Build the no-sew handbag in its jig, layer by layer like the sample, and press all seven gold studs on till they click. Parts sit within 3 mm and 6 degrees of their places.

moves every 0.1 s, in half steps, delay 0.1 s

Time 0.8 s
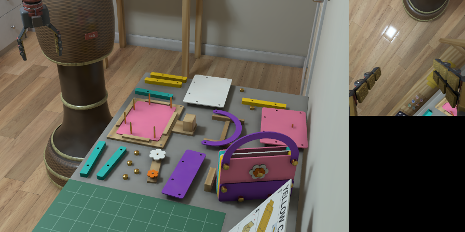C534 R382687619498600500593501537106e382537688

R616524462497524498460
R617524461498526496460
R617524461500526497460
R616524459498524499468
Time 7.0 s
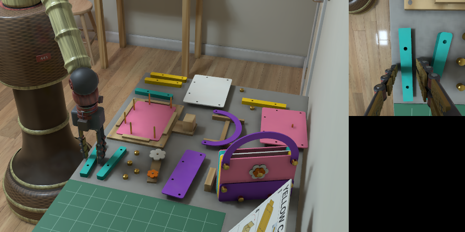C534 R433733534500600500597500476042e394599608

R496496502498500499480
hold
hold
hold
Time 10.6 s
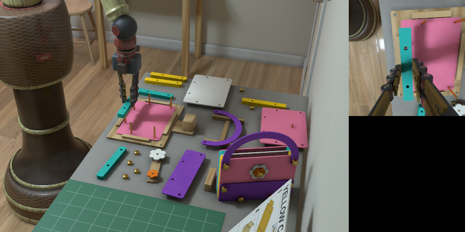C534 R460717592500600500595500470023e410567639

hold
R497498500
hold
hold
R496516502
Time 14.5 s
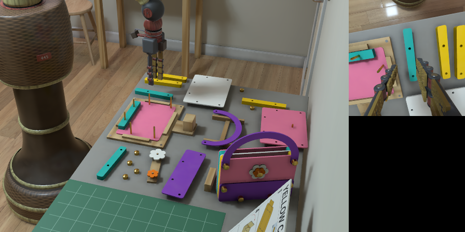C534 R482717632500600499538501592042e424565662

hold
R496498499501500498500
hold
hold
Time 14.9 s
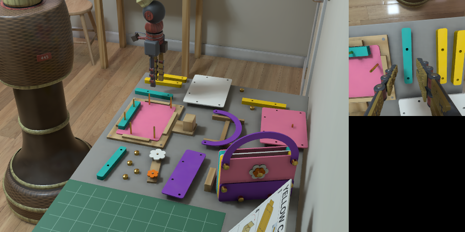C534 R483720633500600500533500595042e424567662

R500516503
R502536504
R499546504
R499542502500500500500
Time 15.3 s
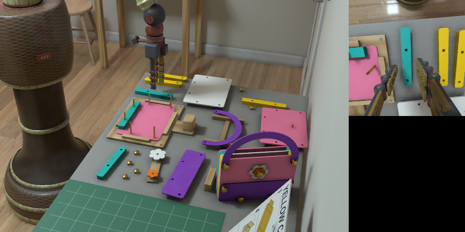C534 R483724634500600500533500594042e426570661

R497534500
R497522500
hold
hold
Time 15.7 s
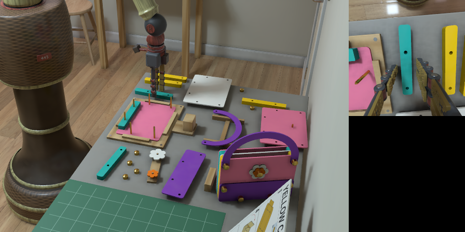C534 R484732634500600501533500594042e429577660

R497496500
hold
hold
hold
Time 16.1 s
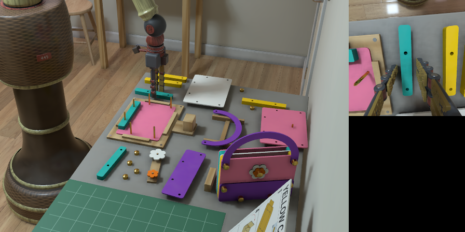C534 R483733634500600500533500594042e429577660

R497496500500500500481
hold
hold
hold
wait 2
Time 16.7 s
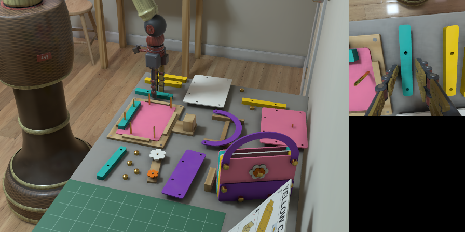C534 R483733634500600500533500594035e429577660

hold
R497496500500500500497
hold
hold
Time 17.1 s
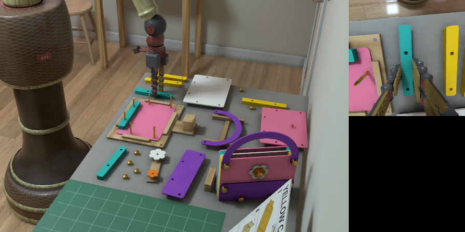C534 R483733634500600501533500594023e429577660

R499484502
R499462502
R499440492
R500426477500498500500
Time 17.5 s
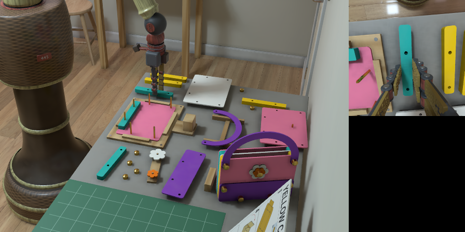C534 R484730634500600500533500594023e428574660

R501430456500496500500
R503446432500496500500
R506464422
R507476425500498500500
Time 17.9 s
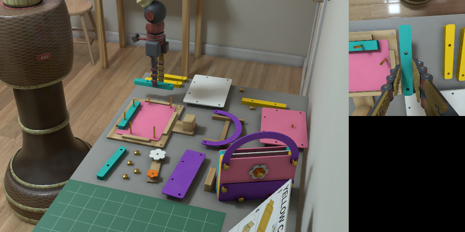C534 R484716625500600500531500595023e423567657

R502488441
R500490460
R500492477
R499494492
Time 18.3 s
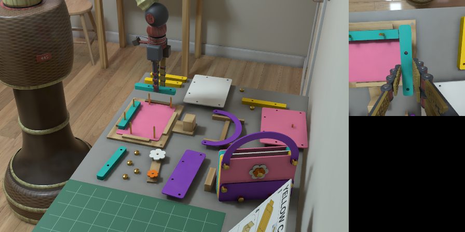C534 R486713611500600501530499595024e422569651

R498496499500498500500
hold
hold
R498508503
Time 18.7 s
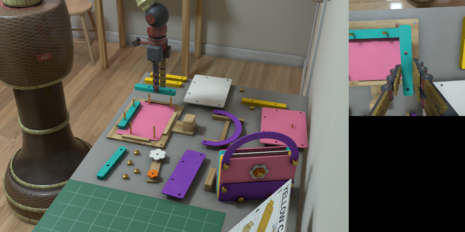C534 R486713610500600501529499596023e422570650

R496518505498502499500
R496518505
R499510502
R499506502
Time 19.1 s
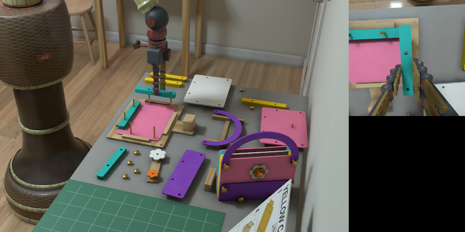C534 R486716610500600500530500595023e423572650

R496506502
hold
R497498500
hold
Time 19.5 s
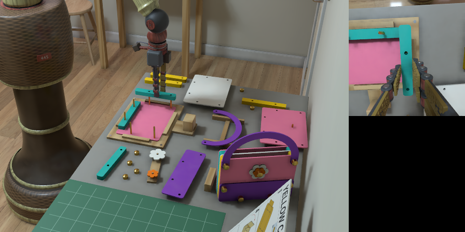C534 R486718610500600500530500595023e424573650

hold
R496514502
R496532502502500501500
R496536502
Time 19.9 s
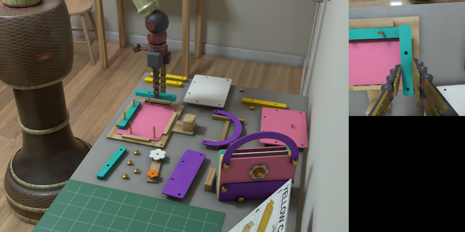C534 R486721610500600500530500595023e424574650

R500526500
R497520500
R496516502
R497510500
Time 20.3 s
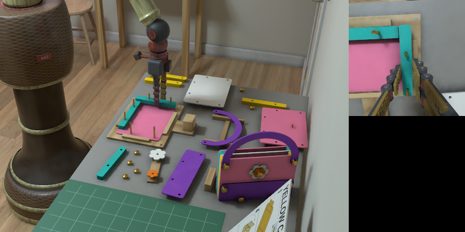C534 R486728610499600501530499595023e426580648

R497506500
hold
hold
R497496500
hold
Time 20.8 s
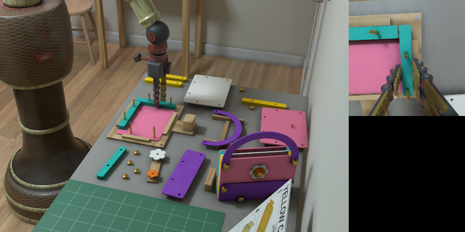C534 R486729610500600501530499595023e426581648

R497496500500500500519
hold
hold
hold
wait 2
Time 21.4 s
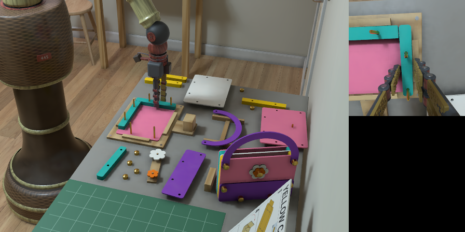C534 R486729610499600501530499595034e426581648

R497492500
R497466498500494500500
R493438490500486500500
R484420465498474499500
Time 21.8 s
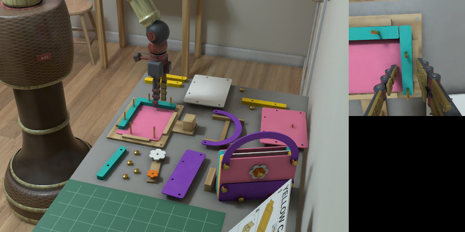C534 R486727610499600501528499596042e426580648

R469420442500464500500
R461438416501458498500
R456462402501452498500
R453484397502448501500
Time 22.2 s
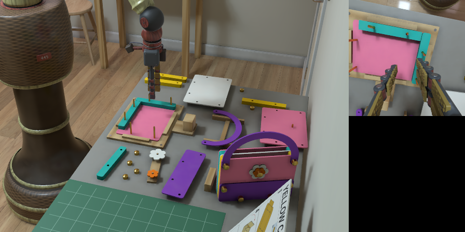C534 R480711598500600500503500600042e418570644

R454494395499448502500
R453500397498446499500
R451506398498444499500
R453510397498444499500
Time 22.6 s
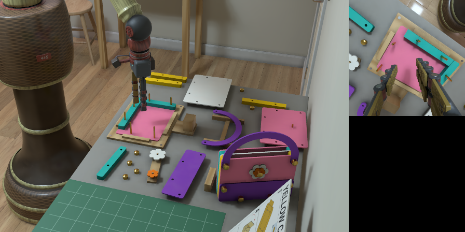C534 R471710575500600501464499593042e412574633

R453514397498446499500
R453516397498446499500
R451518398498448499500
R453518399498454499500
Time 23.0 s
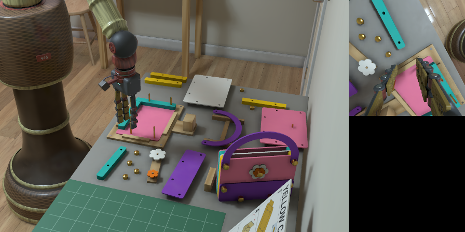C534 R461714552500600501430499571042e406585621

R455518406498460499500
R462516421498468499500
R470514437498476499500
R480508457497486500500
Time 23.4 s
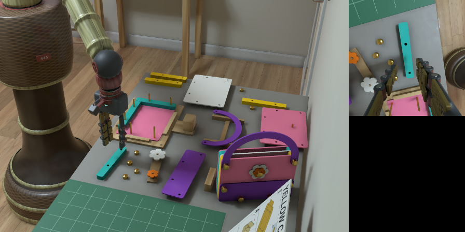C534 R452718531500600501411499546042e401600610

R487504478497492500500
R492498491
hold
hold
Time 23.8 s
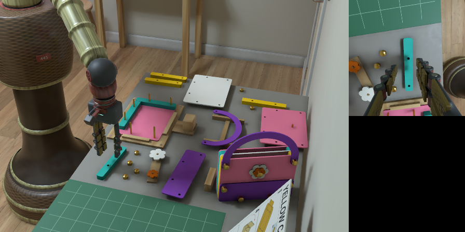C534 R449720524500600500408500539042e399606607

hold
R496516505
R494534508498502499500
R493546510
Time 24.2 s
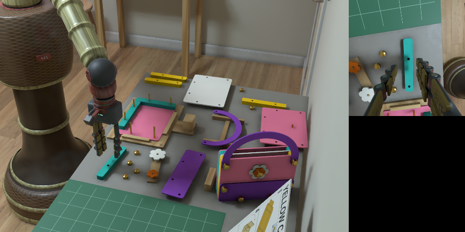C534 R449721524500600500408500540042e399607607

R496542505
R495534504
R496522502
R496506502
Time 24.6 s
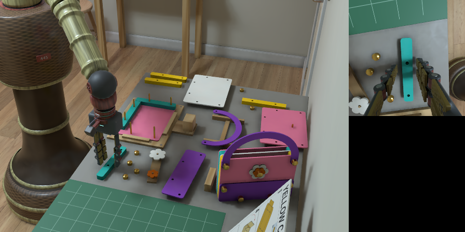C534 R448731525500600500408500540042e399614607

R496500505
hold
hold
R498496503501500498480
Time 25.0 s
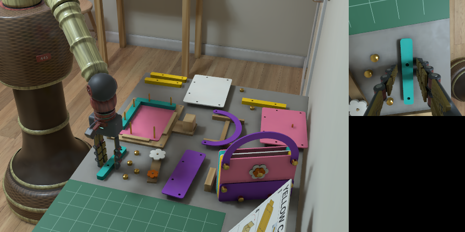C534 R448733525500600499408500540042e399615607

hold
hold
hold
hold
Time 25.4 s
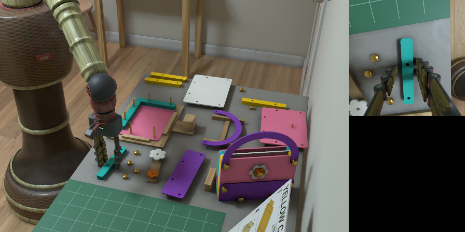C534 R448733525501600500409501540040e399615607

hold
hold
R496496502500500500497
R498490503500504500500
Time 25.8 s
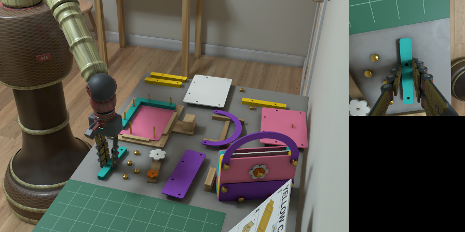C534 R448733525501600500409501540024e399615607

R498466509500516500500
R504438515499530502500
R510426533499548502500
R519434552500562500500
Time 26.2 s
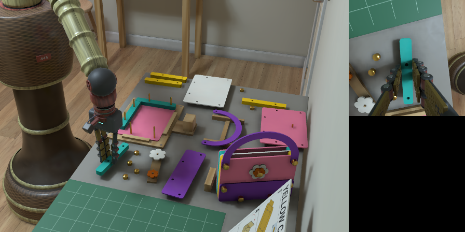C534 R449727526500600500414500551023e399608608

R523452562502568501500
R527468563502568501500
R525478564502568501500
R525482564502568501500
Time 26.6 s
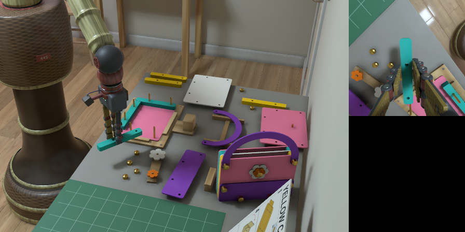C534 R454716539500600499448501585023e402592614

R525484566502568501500
R527488568500566500500
R525488569500562500500
R527490568502556501500
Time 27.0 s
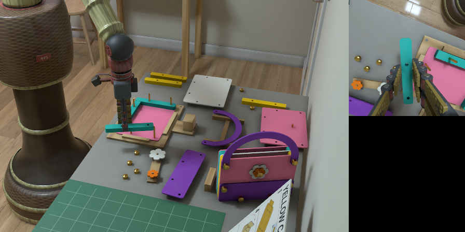C534 R460714553500600499496501600023e406583621

R521494556502542501500
R514496538500526500500
R507496520501512498500
hold
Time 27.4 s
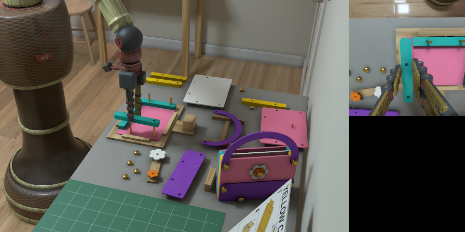C534 R465713565499600499528501596023e410579627

hold
hold
R493500500
R491504498500502500500
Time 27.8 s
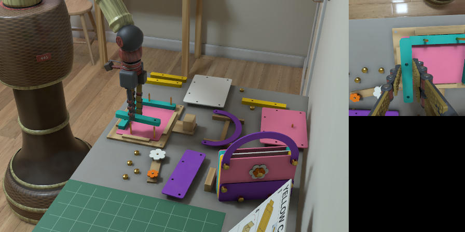C534 R466713565500600500529500596023e410579627

R491508498
R494510498
R497510500
R499508502
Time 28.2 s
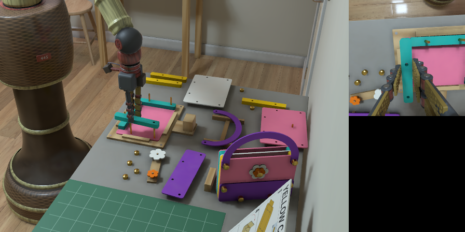C534 R465716565500600500530500595023e410580627

R497506500
R496506502
hold
hold
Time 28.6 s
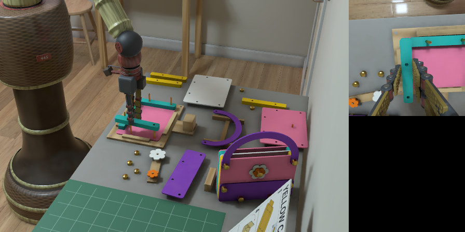C534 R465718565500600500530500595023e410582626

R497496500
hold
R497500500
R497516500498498499500
R497532500497496500500
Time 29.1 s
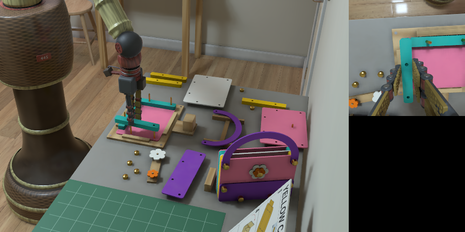C534 R465718565500600500530500595023e410582626

R497534500
R498526499
R497520500
R496516502
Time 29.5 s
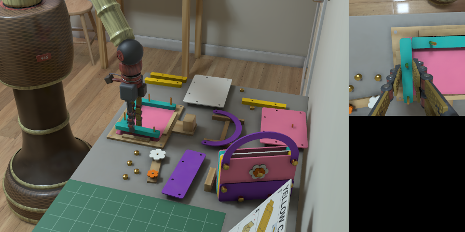C534 R465726565499600499529501596023e412588625

R496510502
R497506500500502500500
R497504500
hold
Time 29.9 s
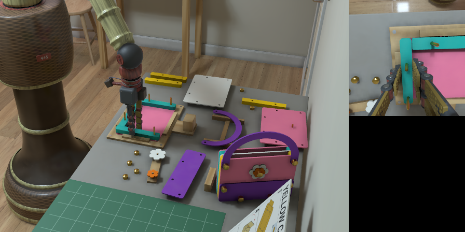C534 R465729565500600499529501596023e412590625

R497498500500500500500
hold
R497498500500500500517
hold
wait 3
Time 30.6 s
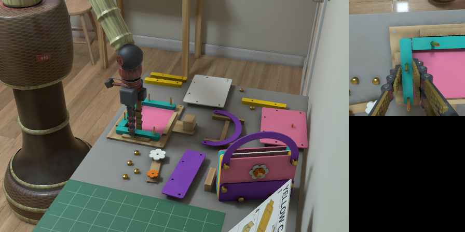C534 R465729565500600499529501596024e412590624

hold
hold
hold
R497490500
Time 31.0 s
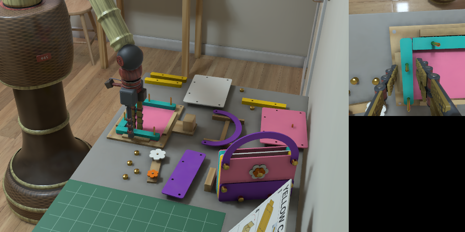C534 R465729565500600499529501596040e412590624

R504464498497508498500
R511436496493518492500
R516422509488528486500
R516428529484536481500
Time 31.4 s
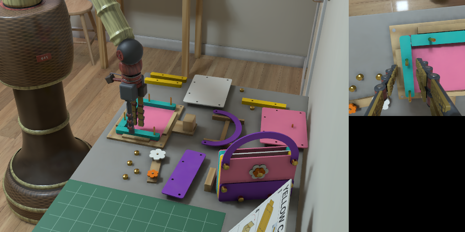C534 R467723564502600497535502594040e411584626

R517450543484538478500
R521474546488538476500
R522492544490538473500
R524496541492538471500
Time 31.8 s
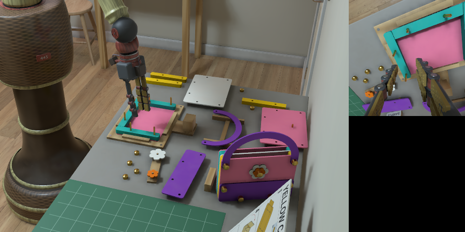C534 R471712572516597483560504580040e408569636

R523496540493538470500
R524494541494536468500
R522494537497530470500
R519494532500526473500
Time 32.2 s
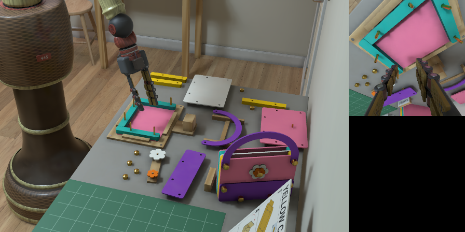C534 R477712581531591471580492560040e408565643

R520496530500524473500
R524494538501526468500
R528490546505528464500
R529486552507528458500
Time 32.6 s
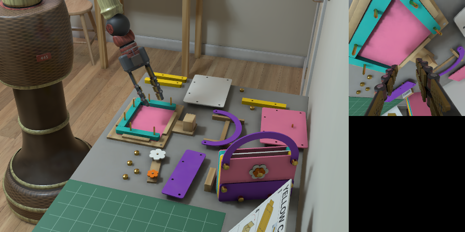C534 R482711588543583464586473543040e408565648

R530486553508526456500
R531486561512522457500
R532486567515518456500
R531486576518514456500
